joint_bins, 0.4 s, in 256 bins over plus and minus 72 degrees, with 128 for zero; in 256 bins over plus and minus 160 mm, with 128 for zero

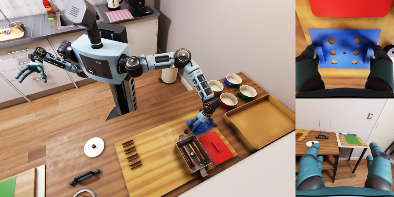R joints -20 4 75 144 -72 89 -143, 305 -352 1092, 86 50 -14, 52 -83 19, 112, tips 19 -66 131, 19 66 131, -19 66 131, -19 -66 131. L joints 74 125 -107 80 -74 62 -96, 95 705 845, 0 0 -100, 70 -72 0, 112, tips 19 72 128, 19 -74 127, -19 -75 126, -19 74 127. Torso joints 682. Base. Camera 646 543 1706, -57 -22 -79, -36 93 -1

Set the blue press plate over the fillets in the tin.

128 128 128 128 128 128 128 255 128 128 128 128 128 128 128 128 128 128 128 128 128 128 128 128 128 128 128 248 128 117 131 128 144 133 128 141 133 128 112 133 128 128 128 128
